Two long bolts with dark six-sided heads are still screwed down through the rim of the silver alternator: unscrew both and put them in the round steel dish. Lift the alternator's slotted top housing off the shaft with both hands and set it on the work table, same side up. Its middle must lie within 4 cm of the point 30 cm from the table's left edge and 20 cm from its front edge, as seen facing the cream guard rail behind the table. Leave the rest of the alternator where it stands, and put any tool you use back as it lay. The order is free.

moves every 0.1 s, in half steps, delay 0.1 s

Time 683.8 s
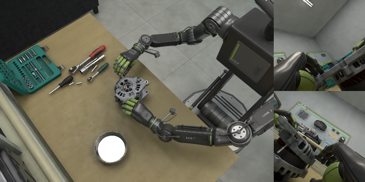C562 R481782427450554432470416455051t515517625i521589625m504577625r487578622l472579610e580790491 L486772378428546552538589473010t516467624i523443625m504442624r488446621l472444609e597748331

R494496495i501490500
R499496494i500489500
R504496493i500493500
R506498492
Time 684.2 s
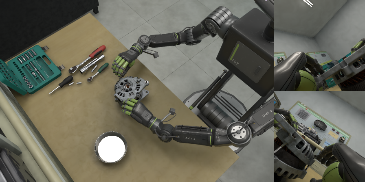C562 R480782426450554432469416455046t515517625i521578625m504577625r487578622l472579610e579790491 L486772378428546552538589473010t516467624i523443625m504442624r488446621l472444609e597748331

R505498494i500498500
R507498495
R505498497e499498504
Ri501498500e499498504
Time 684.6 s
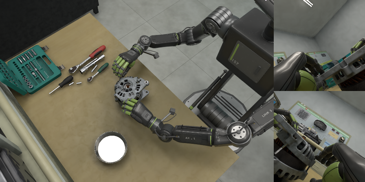C562 R480782425450554432469416456045t515517625i520578625m504577625r487578622l472579610e579790491 L486772378428546552538589473010t516467623i523443625m504442624r488446621l472444609e597748331

hold
hold
R504500495i501498500
Ri502497500
R504500493
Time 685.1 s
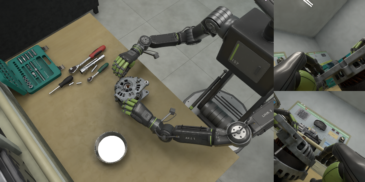C562 R480782425450554432469416456045t515517625i520577625m504577625r487578622l472579610e579790491 L486772378428546552538589473010t516467623i523443625m504442624r488446621l472444609e598748331

R502500491
R502500488
R502500488
R505500491
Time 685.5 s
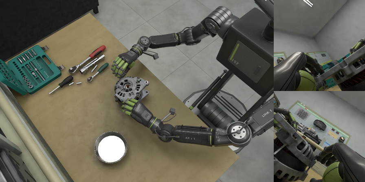C562 R479782424450554433469416456044t515517625i521576625m504577625r487578622l472579610e578790490 L486772378428546552538589473010t516467623i523443625m504442624r488446621l472444609e598748331

hold
Ri502500500
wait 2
R506500492i502500500
R508500491
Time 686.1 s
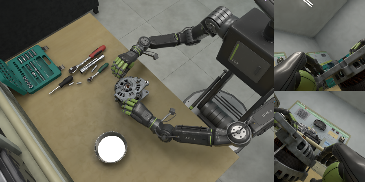C562 R479782424450554433469416456044t515517625i521576625m504577625r487578622l472579610e578790490 L486772378428546552538589473010t516467624i523443625m504442624r488446621l472444609e598748331

R508498491i502501500
R508498494
hold
Ri501497500
